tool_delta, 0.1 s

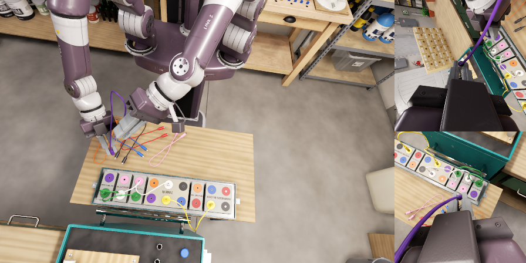R -223 655 222, 25 78 -57, -87 -9 -49, 11. L -140 469 206, -69 57 -44, 54 81 21, 11. Base. Camera 873, 10 90 42, 99 -11 0

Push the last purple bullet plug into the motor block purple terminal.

R495543535492496507489 L490542516490506469489 B500500500
